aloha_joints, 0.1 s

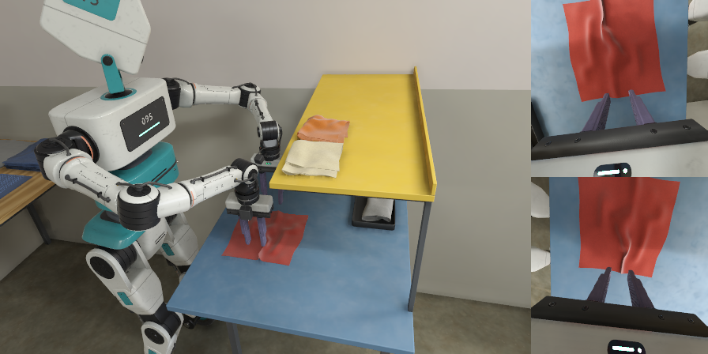R joints 83 17 -97 87 85 -76 -26, 465 -22 73, 0 7 -100, 99 11 0, 38. L joints 70 48 -82 106 77 -84 -26, 438 197 73, 1 -7 -100, -99 -11 0, 44. Torso joints 380. Base. Camera 887 -815 841, -36 77 -52, 92 37 -9
[1.218, 0.835, -1.426, 1.851, 1.346, -1.458, -0.459, 0.35, 1.443, 0.299, -1.697, 1.514, 1.485, -1.332, -0.452, 0.30, 0.380, 0.000, 0.000, 0.000]

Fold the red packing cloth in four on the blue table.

[1.192, 0.830, -1.436, 1.825, 1.322, -1.429, -0.471, 0.35, 1.418, 0.273, -1.710, 1.473, 1.466, -1.318, -0.470, 0.28, 0.380, 0.000, 0.000, 0.000]
